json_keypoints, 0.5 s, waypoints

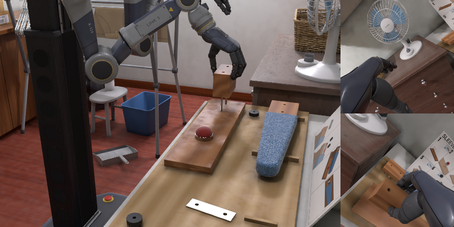R 462 8 139, 0 1 -100, 100 9 0, 41, tips 14 19 124, 21 76 125, 4 75 125, -13 74 122, -28 73 109. L 323 358 242, 34 0 -94, -94 0 -34, 96, tips 15 12 123, 21 -106 124, 4 -106 125, -13 -107 122, -28 -104 102. Base. Camera 705 -1077 477, -33 86 -39, 93 36 -1
{"right": {"points": [462.7, 6.6, 259.2, 431.5, 5.2, 139.3, 492.7, 10.8, 139.1], "thumb": [14.5, 19.1, 124.2], "index": [20.8, 75.8, 125.2], "middle": [4.3, 75.2, 125.1], "ring": [-12.6, 74.3, 121.6], "little": [-27.8, 73.0, 109.3]}, "left": {"points": [282.4, 357.3, 355.3, 268.7, 357.8, 222.7, 377.8, 357.5, 262.1], "thumb": [15.0, 12.0, 123.1], "index": [21.1, -105.7, 124.2], "middle": [4.0, -106.2, 125.3], "ring": [-12.6, -106.9, 121.5], "little": [-28.2, -104.4, 102.2]}, "base": [0.0, 0.0, 0.000]}

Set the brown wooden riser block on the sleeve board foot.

{"right": {"points": [462.2, 6.3, 218.5, 438.4, 5.7, 98.6, 485.1, 9.9, 98.5], "thumb": [16.5, 64.1, 106.2], "index": [20.0, 50.7, 118.3], "middle": [4.0, 61.0, 121.0], "ring": [-12.0, 67.8, 120.3], "little": [-27.4, 70.0, 109.1]}, "left": {"points": [282.3, 357.2, 355.3, 268.6, 357.9, 222.7, 377.7, 357.4, 262.2]}}
